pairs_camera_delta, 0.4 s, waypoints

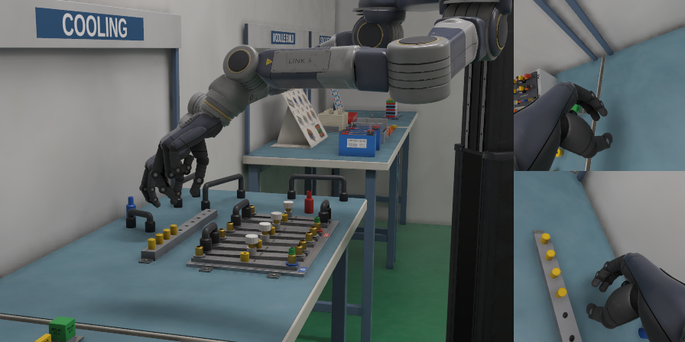R -214 67 1598, 0 98 18, -90 8 -44, 26, tips 15 26 124, 24 67 125, 6 67 125, -10 40 66, -22 39 59. L -131 31 1203, 0 99 17, 97 -4 24, 26, tips 15 -26 124, 24 -67 126, 7 -68 126, -9 -40 65, -22 -38 59. Base. Camera 440, 0 -98 -18

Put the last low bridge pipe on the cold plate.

R: position x=-75 y=+5 z=+87 rotation rx=-0.1 ry=-26.4 rz=-4.4 grip=+1 thumb thumb_x=+0 thumb_y=+0 thumb_z=+0 index index_x=+0 index_y=+1 index_z=+0 middle middle_x=+0 middle_y=+0 middle_z=+0 ring ring_x=+0 ring_y=+0 ring_z=+0 little little_x=+0 little_y=+0 little_z=+0 | L: position x=+0 y=+0 z=+0 rotation rx=+0.1 ry=+0.0 rz=+0.0 grip=+1 thumb thumb_x=+0 thumb_y=-1 thumb_z=+0 middle middle_x=+0 middle_y=+0 middle_z=+0 ring ring_x=+0 ring_y=+0 ring_z=+0 little little_x=+0 little_y=+0 little_z=+0 | base forward=+0 left=+0 turn_left=+0.0
